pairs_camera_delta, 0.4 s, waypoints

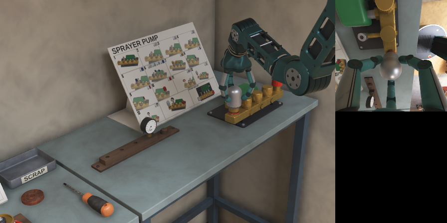R 218 -53 1451, 3 90 44, 18 42 -89, 43, tips 0 -31 152, 25 14 152, -26 15 152. Base. Camera 707, -3 -90 -44

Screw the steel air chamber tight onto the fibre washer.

position x=-1 y=+1 z=-1 rotation rx=+1.1 ry=+46.0 rz=+22.3 grip=-17 thumb thumb_x=+0 thumb_y=+13 thumb_z=-5 index index_x=-17 index_y=-10 index_z=-8 middle middle_x=+18 middle_y=-10 middle_z=-8 | base forward=+0 left=+0 turn_left=+0.0
